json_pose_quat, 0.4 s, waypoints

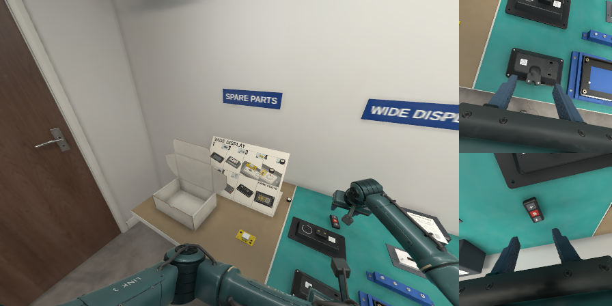R 645 -359 95, 44 -15 -88, 32 95 0, 56. L 313 -186 115, 52 -20 -83, -35 -94 1, 62. Base. Camera 119 15 605, 87 15 -47, 17 -98 0
{"right": {"position": [0.645, -0.359, 0.095], "rotation": [0.239, 0.156, 0.958, -0.040], "gripper": 0.056}, "left": {"position": [0.313, -0.186, 0.115], "rotation": [0.056, 0.942, -0.168, 0.284], "gripper": 0.062}, "base": [0.000, 0.000, 0.000]}

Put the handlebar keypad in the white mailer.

{"right": {"position": [0.660, -0.361, 0.019], "rotation": [0.234, 0.169, 0.957, -0.042]}, "left": {"position": [0.336, -0.196, 0.038], "rotation": [0.053, 0.943, -0.167, 0.283]}}
